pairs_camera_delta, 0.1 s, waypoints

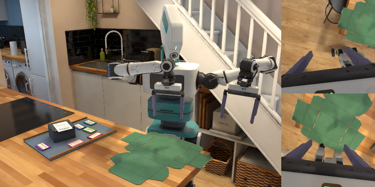R 139 110 1363, 3 95 30, -94 -8 33, 128. L 463 119 1286, -10 96 27, -96 -17 22, 128. Base. Camera 1608, -2 -95 -30

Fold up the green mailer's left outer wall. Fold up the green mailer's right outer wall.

R: position x=+0 y=+0 z=+0 | L: position x=-7 y=+29 z=-12 rotation rx=-0.6 ry=-4.1 rz=+5.6 | base forward=+0 left=+0 turn_left=+0.0
